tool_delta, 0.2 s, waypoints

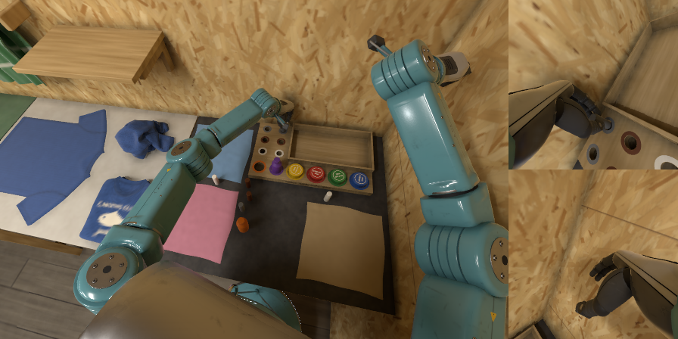R 352 378 404, 26 87 42, 93 -34 15, 58, tips 15 10 124, 21 83 126, 4 83 126. L 74 707 583, 2 100 2, -59 2 -81, 11, tips 15 -33 124, 21 -59 125, 4 -59 124. Base. Camera 781, -5 88 48, 100 6 0

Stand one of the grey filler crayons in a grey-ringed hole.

R500500500500500500501t500500500i500500500m499500500 L500500514502499500489t501493498i500506499m500502499 B499500500
